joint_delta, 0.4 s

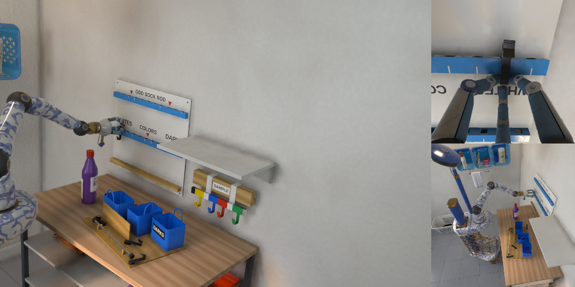R joints -50 56 -48 88 19 -27 -39, 807 175 1119, 99 1 -12, 5 88 47, 15, tips 0 -14 147, 12 11 150, -13 8 147. Torso joints 567. Base. Camera -629 -1523 1759, 77 57 -30, 62 -78 11

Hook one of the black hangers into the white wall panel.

R469454492568474497487510t500494500i507503499m494504500 B500500500
